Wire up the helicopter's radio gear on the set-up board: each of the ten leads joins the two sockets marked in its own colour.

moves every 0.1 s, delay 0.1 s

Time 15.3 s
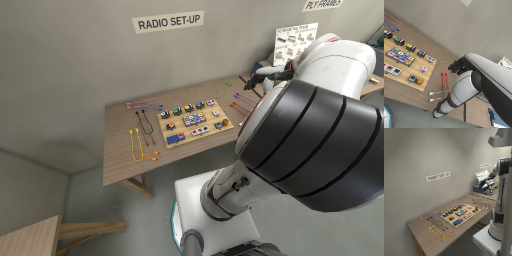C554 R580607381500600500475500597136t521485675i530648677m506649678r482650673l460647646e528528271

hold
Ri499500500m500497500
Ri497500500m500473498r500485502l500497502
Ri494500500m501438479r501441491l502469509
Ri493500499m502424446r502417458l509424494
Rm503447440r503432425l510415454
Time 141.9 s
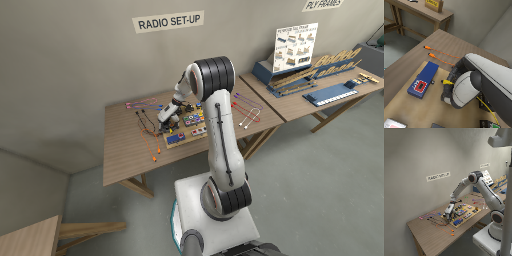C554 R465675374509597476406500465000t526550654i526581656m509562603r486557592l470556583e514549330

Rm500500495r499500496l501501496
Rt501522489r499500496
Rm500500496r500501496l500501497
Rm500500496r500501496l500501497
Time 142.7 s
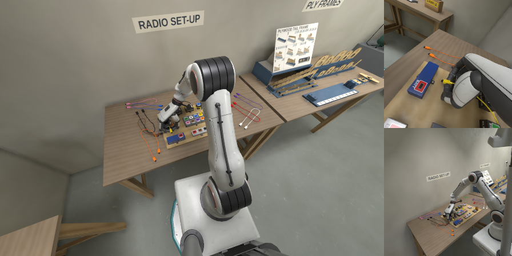C554 R465675374509597476406500465000t526552654i526580655m509562592r486558582l469558574e514549329

R503480495t502520490i504482490m500502498r500502498l500501499
R503478497t501516493i503486493m500502497r500502498l500501498
R507474500t501512495i502490495m500501497r499502497l500501498
R515469502499500500500t501510496i502491496
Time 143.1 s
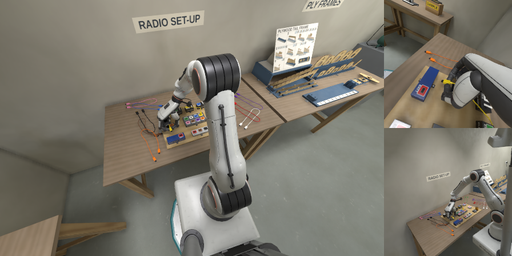C554 R466666372509597476406500465000t525551654i526581656m509564588r486560579l469560572e516544324

R525475504498500500500t501511495i502490495m500500501r500502500l501500500
R535488506497500499500t501513494i502487494r500501501
R535505506t502516492i503485492l501499501
R527519504498500499500t502518491i503483491
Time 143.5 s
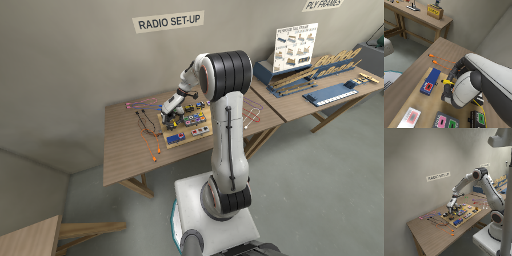C554 R478658375509596474406500465000t525551654i526581656m509564588r486562579l469560571e521543323

R517524501t502520489i503481489
R508521500t503519490i502482489
R503513500t503520490
R501505499t504519491
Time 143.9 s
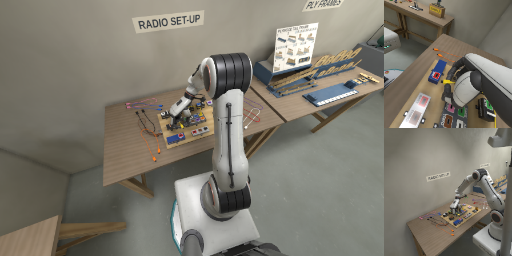C554 R484666376510596472406499465000t524552653i530580656m509564588r486562579l469559572e522546327

Rt503517492i496485492
Rt503513494i495490495m500500499r500501499l500501499
Rt503510496i497492497l500501500
R501504500i501491497r500500499
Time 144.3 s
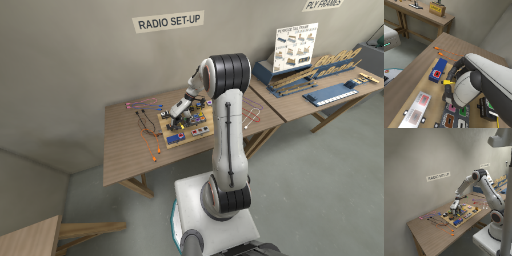C554 R484668376510596473406500465000t522551655i527580655m509564588r486562579l469560571e522546328

R501512499t503511495m500500501
R500516499
R500513499
R501508499r499500500l501499501
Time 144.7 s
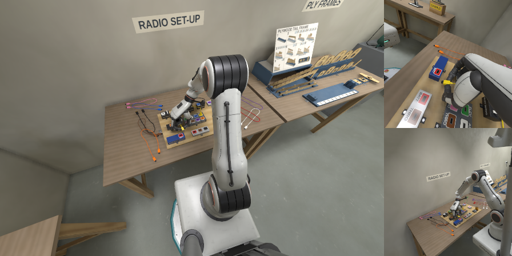C554 R484673376510596473406500465000t524551655i526581656m509564589r486562578l468560571e521548330

R501508499t501514493i502488494
R500507499t500516492i503486492
R500504500t499518491i503484491
Rt499520491i504482490
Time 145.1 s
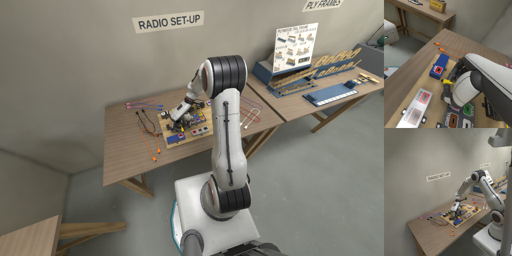C554 R484675375511596473406501465000t527551654i526580656m509564589r485562579l468559572e521549331

Rt499522489i504480488
Ri505479488
Rt499511495i502489495
Rt500499500i500499500l500500501
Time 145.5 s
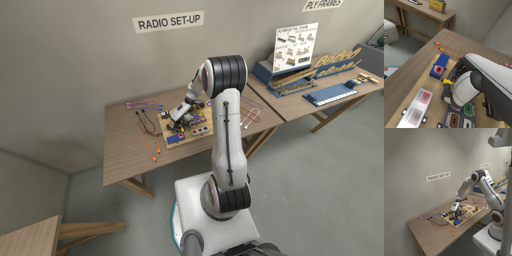C554 R484675376511596474406501466000t527552654i526580655m509564589r485562579l468559572e521549331

Rt500499500i500501500l500500501
Rt500499500i500501500l501500500
Rt499498500i500501499l501500500
Rt499497500i500502499
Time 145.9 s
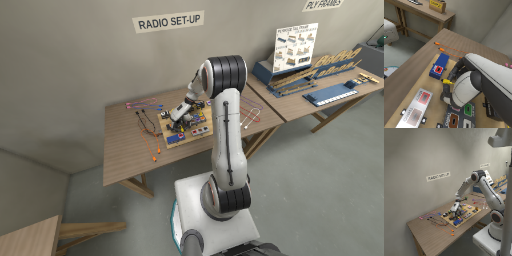C554 R484675376511596473406501465002t528550654i526583656m509564589r485562579l468559572e521549331

Rt498495500i500503499
hold
Rt497495500
hold
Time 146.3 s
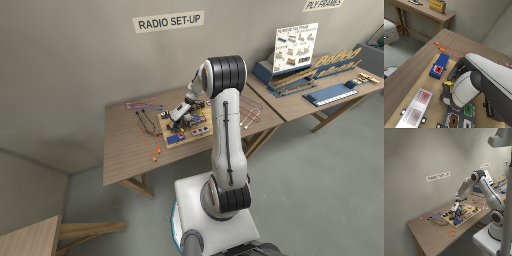C554 R484675375511596473406501465006t528547654i526586655m509564589r485562579l468559572e521549331

R501498501t497497500
R501496501t497497501
R500491501
R500485501t497498501
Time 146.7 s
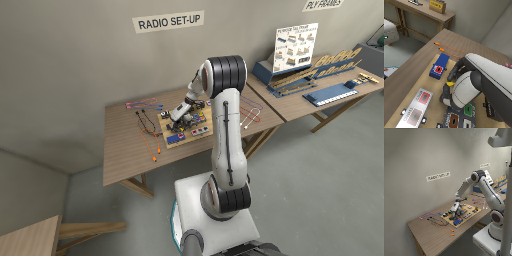C554 R484675375510596473406500465009t528545654i526586655m509564589r485562579l468559572e521549331

R500479500t497500500
R501476499t499502500m500499503r500499502l500499502
R500470501501500501500i499501501m500498509r501498506l501497504
R499461503503500501500m500497511r501495507l501497508
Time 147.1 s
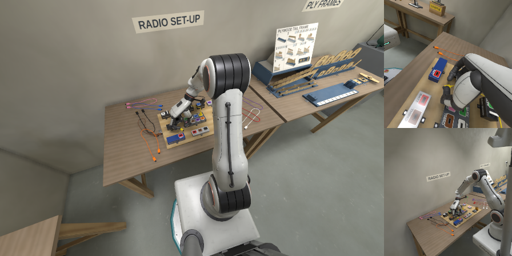C554 R484665376510596474406500465009t525545654i526586655m509564591r485561580l468559573e522545325

R498463508507500503500m499499510r501498508l501499505
R495476515513500505500m499500503r500500505l501500502
R495498516515500505500m500500503r500500506l501500502
R496519512512500504500m500500503r499500503
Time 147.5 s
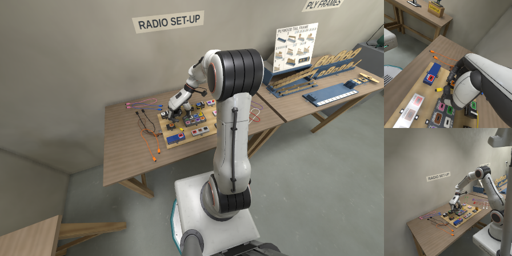C554 R482653381505599485406500465008t525546654i525587656m509561601r486558589l469556579e524540318

R498528507507500503500r499500503l500500502
R500524503m500501503r500500502l500500502
R500514500l500500502
R500506498l501500502
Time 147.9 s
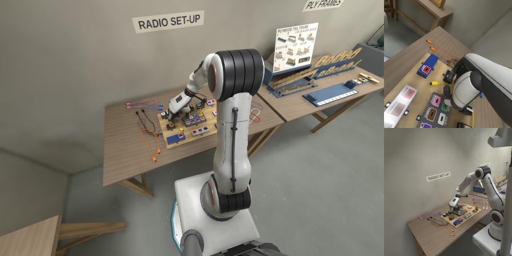C554 R480663385501600496406500465008t525546654i525587657m509561604r486558593l469556582e524541320

Rl501500502
R501499499
Rl500499501
R501499500500502500500t500498500i500502500
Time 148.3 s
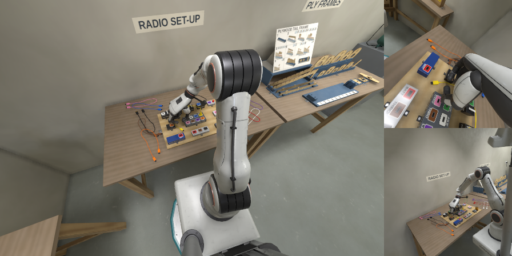C554 R480664385501600497406500465008t525546654i525587657m509562605r486557594l470556584e524541320

R501499502500506500500
R501499503500509500500
R500499502501511500500
R500499502501511500500
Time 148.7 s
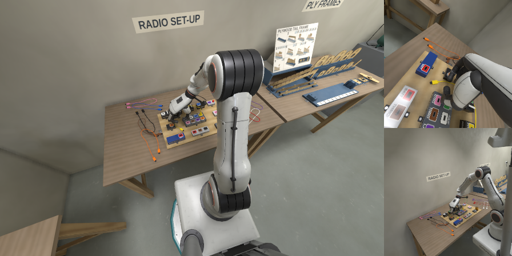C554 R480664386501600496404500473010t525544654i525589657m509562605r486557594l469555585e524541320

R501499502500510500500
R501499502500507501500
hold
R500499500501501500500
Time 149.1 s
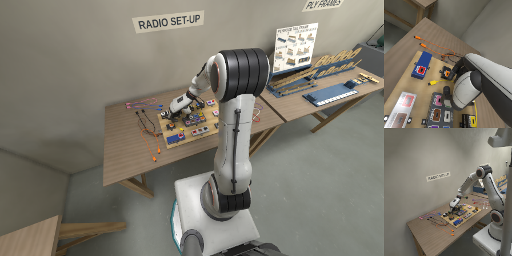C554 R480664387500600496401500488011t525544654i525589657m509562605r486557594l469555585e525539317

hold
hold
R502504488
R504510478
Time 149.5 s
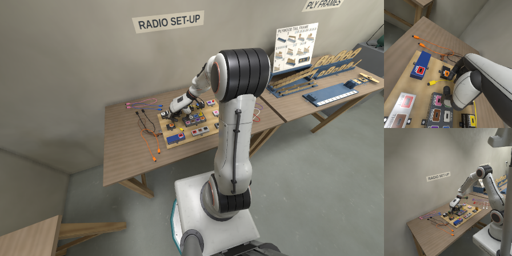C554 R480664388500600497401500488011t525544654i525589657m509562605r486557594l469555585e525539317

R504514478500500500500
R503515486
R501517491
R501516494
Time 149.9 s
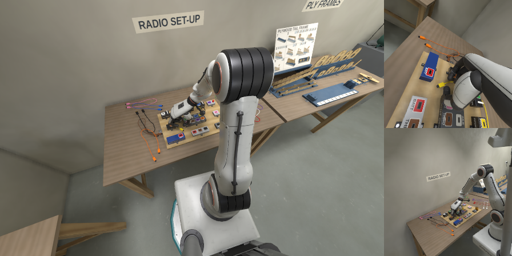C554 R481671379500600497401500488011t525544654i525589657m509562605r486557594l469555585e525538316

R501513497
R501510499
Rt499500501
R501503499
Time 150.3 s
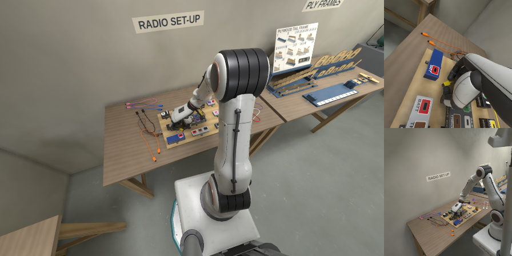C554 R481676379500600497401500488010t525544654i525589655m509562605r486557594l469555585e525539318

Ri499501502
Ri499502502
Rt499499501
R501500500i499502502
R501498500
R501498499i499502502
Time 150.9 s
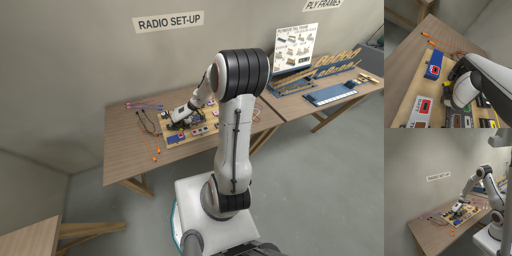C554 R482676378500600497401500488010t524544655i525589656m509562605r486557594l469555585e525539317

R501499499
R501502499i499502501
R501505499
R501505499t500500499
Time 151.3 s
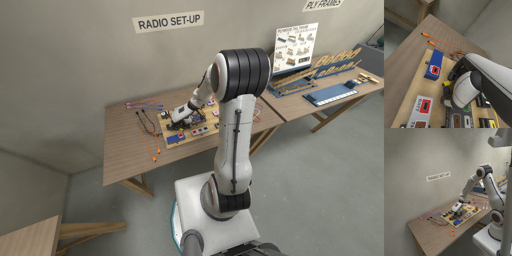C554 R482676378500600497401500488011t524543655i525590657m509562605r486557594l469555585e525539317

hold
hold
Rt500505500i500496501
hold
hold
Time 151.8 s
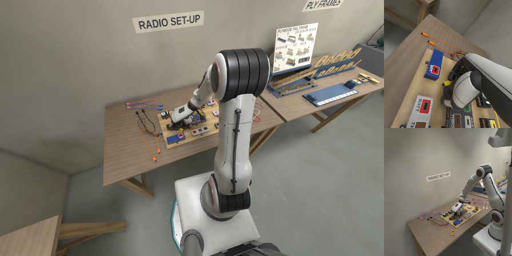C554 R482676378500600497401499488010t524544654i525589656m509562605r486557594l469555585e525539318

Rt500503500i500496501
hold
Ri500496501
Rt500499500i500500501
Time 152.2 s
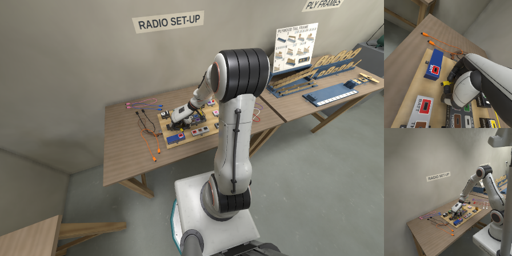C554 R482676378500600497401500489004t525548654i525584656m509562605r486557594l469555585e525539318

Rt500502498i500498499m500500497r500500497l501501498
Rt501506497i501495498m500499495r500500496l501501496
Rr500500496
R501500499t500506499i501495499m500500495r500500496l501501496
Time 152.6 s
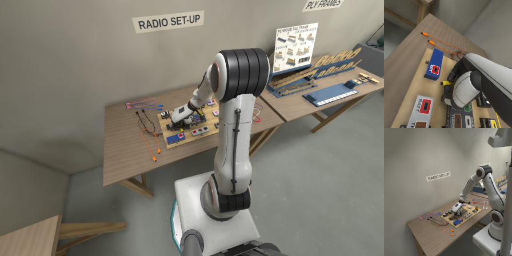C554 R482676378500600497401500489002t525549653i526582654m509561601r486557591l470556582e525539318

R501497499t500506499m500500495r500500496l501501497
R501492499i501494499m500500496r500500496l501501497
R501487499t499504499i500496499m500500496r500501496l500501497
R501483500t499501500i500497499m500500496r499501496l500500497
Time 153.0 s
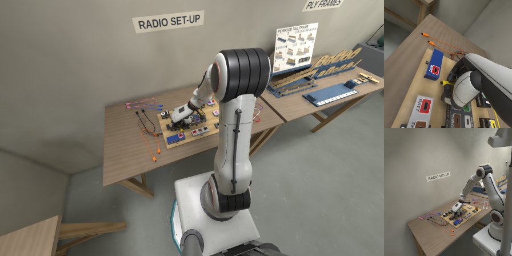C554 R482674378500600497401500488000t525551653i526582656m509561596r486557586l470557578e525538315

R500480500m500501496r499501496l500501497
R500479499r499501497
R500479499t500503499m500502499r500502498l500501499
R501485499i500498499
